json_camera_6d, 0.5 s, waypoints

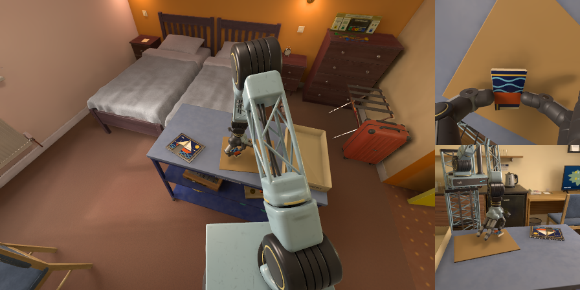R 123 47 1127, 3 62 78, 89 -37 26, 40, tips 0 -33 158, 30 124 157, 0 31 161, -30 126 156. Base. Camera 1801, 0 -63 -78
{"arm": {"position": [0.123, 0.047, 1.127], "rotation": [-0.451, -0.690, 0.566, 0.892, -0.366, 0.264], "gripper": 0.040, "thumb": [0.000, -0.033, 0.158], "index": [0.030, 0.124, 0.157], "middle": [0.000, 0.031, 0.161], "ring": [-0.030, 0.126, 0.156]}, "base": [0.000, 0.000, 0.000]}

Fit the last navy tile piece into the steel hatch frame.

{"arm": {"position": [-0.019, 0.027, 1.140], "rotation": [-0.932, -0.283, 0.227, 0.363, -0.734, 0.574], "gripper": 0.026, "thumb": [0.000, -0.023, 0.154], "index": [0.030, 0.127, 0.156], "middle": [0.000, 0.014, 0.153], "ring": [-0.030, 0.126, 0.155]}, "base": [0.000, 0.000, 0.000]}
